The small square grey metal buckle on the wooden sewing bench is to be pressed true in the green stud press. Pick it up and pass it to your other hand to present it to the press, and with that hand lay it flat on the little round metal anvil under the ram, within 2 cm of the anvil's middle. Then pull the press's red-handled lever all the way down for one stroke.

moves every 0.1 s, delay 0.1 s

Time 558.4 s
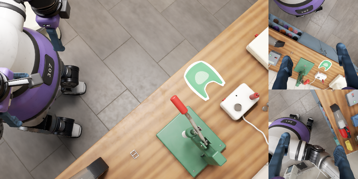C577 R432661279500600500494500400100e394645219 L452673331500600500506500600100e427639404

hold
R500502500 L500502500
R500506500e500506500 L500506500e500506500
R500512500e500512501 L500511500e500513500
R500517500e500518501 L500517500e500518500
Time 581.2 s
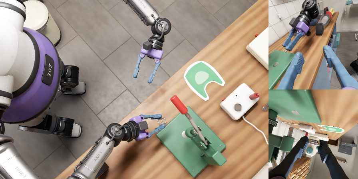C577 R530774278585547525472500596024e443704209 L509762319466526410406500535046e470721417

R518511499500518500500e519511523
R517512498500518499500e520510527
R516513496500518500500e517511525
R514513494500518500500e515514524
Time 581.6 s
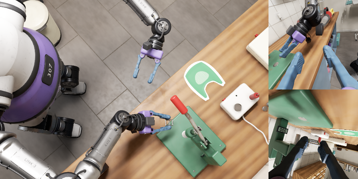C577 R538779278589546501499500600024e452709219 L509762319466526410406500535046e470721417

R512515492499518500500e513515524
R509515491500516500500e511513522
R505514492500514500500e508513518
R503510493500511500500
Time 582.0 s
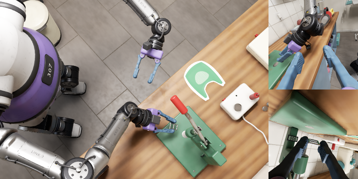C577 R543786273585547476527500596024e459716231 L509762319466526410406500535046e470721417

R501507495500508500500
R501504496500505500500
hold
hold
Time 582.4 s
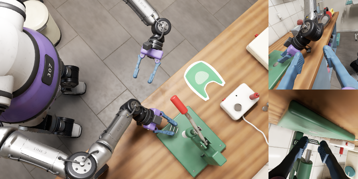C577 R544788272583547469535500594024e459719234 L509762319466526410406500535046e470721417

hold
R503500499
R507502497
R513504495
R518505494
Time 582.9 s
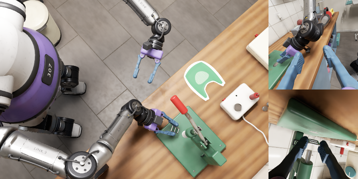C577 R546789271583547469535500594024e460720235 L509762319466526410406500535046e470721417

R520506493
R519506493
R517506494
R513506495
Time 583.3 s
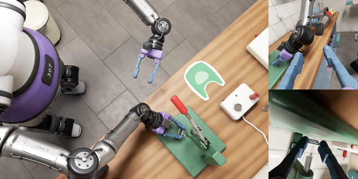C577 R554791268583547469535500594024e460722237 L509762319466526410406500535046e470721417

R507505497
R502504499
R500504500
hold
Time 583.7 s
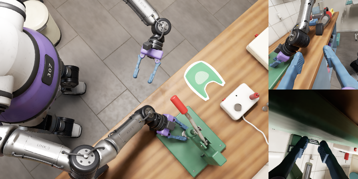C577 R558793267583547469535500594024e461725239 L509762319466526410406500535046e470721417

hold
R500501500500500500511
hold
hold
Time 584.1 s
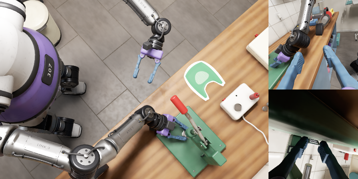C577 R558794267583547469535500594028e461725239 L509762319466526410406500535046e470721417

hold
hold
hold
R496500502
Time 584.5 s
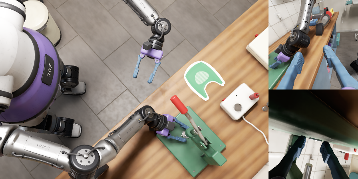C577 R558794266583547469535500594035e461725239 L509762319466526410406500535046e470721417

R490497504502500500500
R482493507505500501500
R476488509509500501500e494486480
R472485510513501501500e493484478
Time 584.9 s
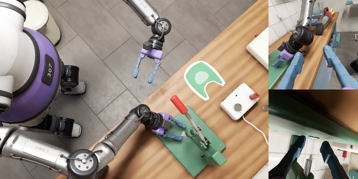C577 R552792269583549472535495594035e460723236 L509762319466526410406500535046e470721417

R471483510515502502500
R473479509517502502500
R476476508518501501504
R478474507518501502500
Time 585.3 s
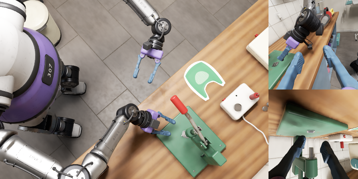C577 R539783273581556483537473589035e455717225 L509762319466526410406500535046e470721417

R481471506518502502508
R484468505518502502500
R487467504518501501504
R489466504518501501500
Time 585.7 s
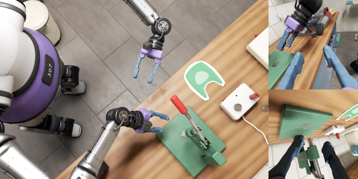C577 R531770276580561498540451578047e448712214 L509762319466526410406500535046e470721417

R492465503518501502504
R494465503518501502500e484489484
R495465504518501502504e485489486
R496465504518501502500e486490488
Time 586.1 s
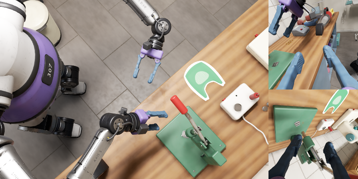C577 R527754277578561513542432561055e440708205 L509761319466526410406500535046e470721417

R498464503518502502500
R500464503518502502500
R502465504518501501500
R505465505518501501500
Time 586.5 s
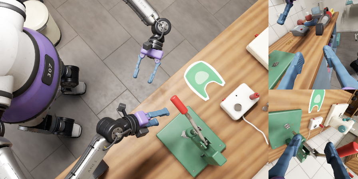C577 R526737279577556530546418536055e434704200 L509762319466526410406500535046e470721417

R508466506517501501500
R509470506515501501500
R509476506514501501500
R508483505510501501500
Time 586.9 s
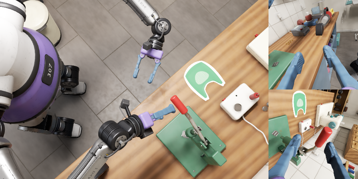C577 R530724282577550540547414516055e434703200 L509762319466526410406500535046e470721417

R506491503506500501500e502497502
R504495502e501497501
Re500499500
hold
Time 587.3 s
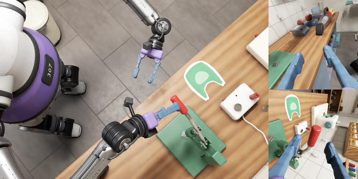C577 R532720283576547544548413509055e435702201 L509762319466526410406500535046e470721417

hold
R502502501
R506504503
R512508507
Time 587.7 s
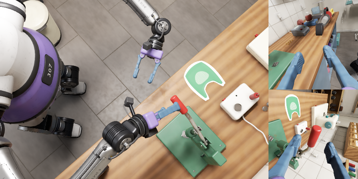C577 R533721284576547544548413509055e436702202 L509762319466526410406500535046e470721417

R516511509500501500500
R517511509
R516510508
R512508507 L500500500
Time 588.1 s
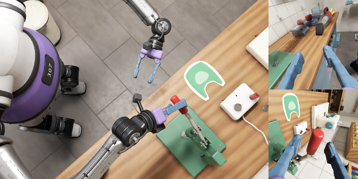C577 R540725287577547543549413509055e440704206 L509762319466526410406500535046e470721417

R508505505
hold
hold
R500500500500500500460
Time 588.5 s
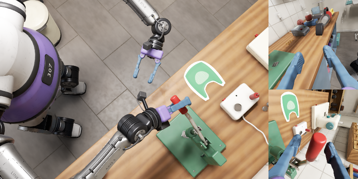C577 R542727289577547543548413509055e443705208 L509762319466526410406500535046e470721417

R500500500500500500460
R500500500500500500460
hold
R500500500500500500473
hold
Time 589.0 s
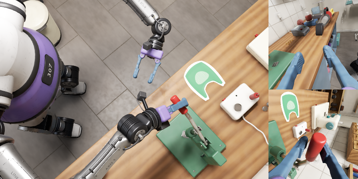C577 R543727289577547544548413509020e443705209 L509762319466526410406500535046e470721417

hold
hold
R499502499500500500490
R497505500498501498500
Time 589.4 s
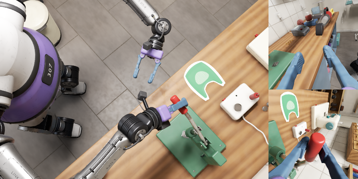C577 R543727289577547544548413509019e443705209 L509762319466526410406500535046e470721417

R496510502495501496500
R494518504492500493500
R492525506489500491500
R492530506487500489500
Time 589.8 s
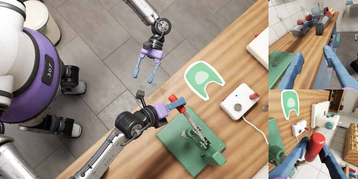C577 R542731291580544540542411515019e444707209 L509762319466526410406500535046e470721417

R493532505486500489500
R494533503486500489500
R496534502486501489500e503522505
R497534500486501489500e502522505
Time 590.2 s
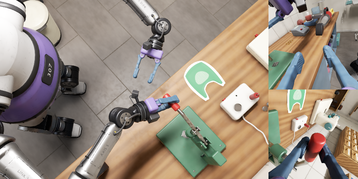C577 R539743294588536532525410535019e445717210 L509762319466526410406500535046e470721417

R499534498486500489500e501525506
R500534497487501489500e501524507
R501532496488501490500e500522506
R501528495489501493500
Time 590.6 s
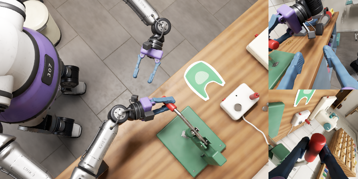C577 R539756294594524525507416553019e446727213 L509762319466526410406500535046e470721417

R501524495492501495500
R501519495494501496500
R501516496495500497500
R500513496497500499500
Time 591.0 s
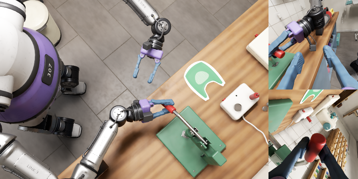C577 R540765293596515522498424565018e446735215 L509762319466526410406500535046e470721417

R500511496498501500500
hold
R500511497498500501500
hold
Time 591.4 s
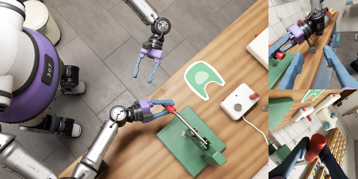C577 R540765293597514521496425566018e446735216 L509761319466526410406500535046e470721417

hold
R499508497500500503500
R498503498503500505500
R497494500507500508500
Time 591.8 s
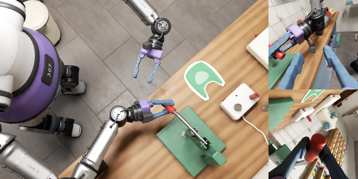C577 R540765293596516522498424565018e446735215 L509762319466526410406500535046e470721417

R496484501510501511500
R496478501512501512500
R497476500513500512500
R498475498513500512500e498476492
